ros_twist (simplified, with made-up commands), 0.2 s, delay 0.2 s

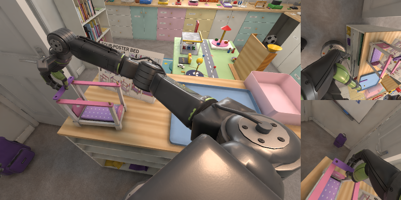R 631 23 239, -1 1 -100, 68 73 1, 15, tips 15 30 124, 24 60 125, 6 60 125, -11 43 56, -22 42 51. L 431 267 246, -7 -98 -18, -15 -17 98, 96, tips 15 12 123, 21 -106 124, 4 -106 125, -13 -107 122, -28 -104 102. Base. Head -37 49. Camera 86 -44 613, 52 -40 -76, -61 -80 0

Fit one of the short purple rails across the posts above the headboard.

right_twist: {linear: {x: 0.002, y: 0.001, z: -0.006}, angular: {x: 0.00, y: 0.00, z: 0.00}}
right_gripper: {position: 0.001}
right_thumb: {thumb_x: 0.000, thumb_y: 0.000, thumb_z: 0.000}
right_index: {index_x: 0.000, index_y: 0.000, index_z: 0.000}
right_middle: {middle_x: 0.000, middle_y: 0.000, middle_z: 0.000}
right_ring: {ring_x: 0.000, ring_y: 0.000, ring_z: 0.000}
right_little: {little_x: 0.000, little_y: 0.000, little_z: 0.000}
left_twist: {linear: {x: 0.000, y: 0.000, z: 0.000}, angular: {x: 0.00, y: 0.00, z: 0.00}}
left_gripper: {position: 0.096}
left_thumb: {thumb_x: 0.000, thumb_y: 0.000, thumb_z: 0.000}
left_index: {index_x: 0.000, index_y: 0.000, index_z: 0.000}
left_middle: {middle_x: 0.000, middle_y: 0.000, middle_z: 0.000}
left_ring: {ring_x: 0.000, ring_y: 0.000, ring_z: 0.000}
left_little: {little_x: 0.000, little_y: 0.000, little_z: 0.000}
cmd_vel: {linear: {x: 0.000, y: 0.000}, angular: {z: 0.00}}
head: {pan: 0.00, tilt: 0.00}
